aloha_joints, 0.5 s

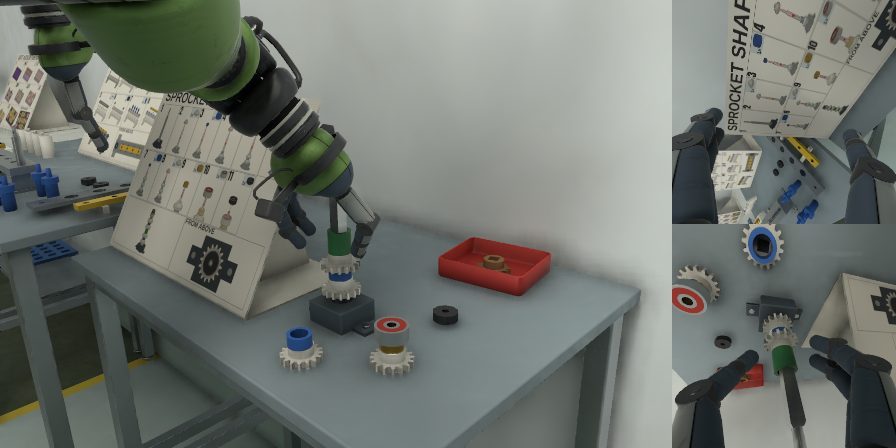R joints -33 -28 109 -41 -83 -41, 343 -164 119, 45 11 -88, -1 99 12, 55, tips 0 -37 145, 12 36 147, -12 35 147. L joints 0 -24 132 0 -104 0, 403 221 263, 69 0 -72, -72 0 -69, 126, tips 0 75 145, 12 -74 147, -12 -74 147. Torso joints 821. Base. Camera -205 -493 350, 82 48 -32, 49 -87 -4
[0.002, -0.423, 2.300, 0.002, -1.808, -0.003, 1.00, 0.000, 0.075, 0.145, 0.012, -0.074, 0.147, -0.012, -0.074, 0.147, -0.568, -0.488, 1.904, -0.723, -1.450, -0.715, 0.44, 0.000, -0.037, 0.145, 0.012, 0.036, 0.147, -0.012, 0.035, 0.147, 0.821, 0.000, 0.000, 0.000]

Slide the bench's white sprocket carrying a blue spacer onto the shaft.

[0.002, -0.424, 2.300, 0.002, -1.808, -0.003, 1.00, 0.000, 0.075, 0.145, 0.012, -0.074, 0.147, -0.012, -0.074, 0.147, -0.570, -0.536, 1.932, -0.687, -1.394, -1.018, 0.44, 0.000, -0.037, 0.145, 0.012, 0.036, 0.147, -0.012, 0.036, 0.146, 0.821, 0.000, 0.000, 0.000]
